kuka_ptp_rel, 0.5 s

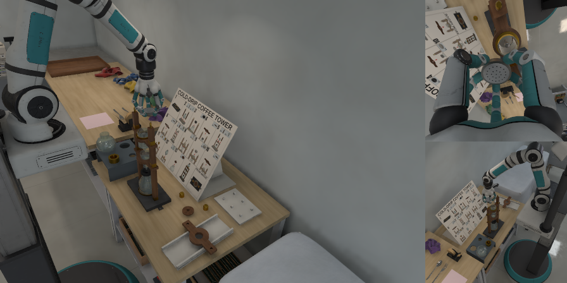R joints -14 14 122 0 44 -90, 479 109 447, 0 0 -100, -26 97 0, 52, tips 0 -33 146, 32 -10 146, 20 28 146, -20 28 147, -32 -11 146. Torso joints 882. Base. Camera 20 -925 1012, 52 66 -54, 81 -59 6

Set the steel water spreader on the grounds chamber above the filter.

PTP_REL {A1 -0.01, A2 1.85, A3 6.84, A4 -0.56, A5 -8.63, A6 -1.64}
GRIP(36.9)
SET_index({index_x 0.5, index_y -1.5, index_z 1.1})
SET_little({little_x -0.4, little_y 1.3, little_z 0.4})
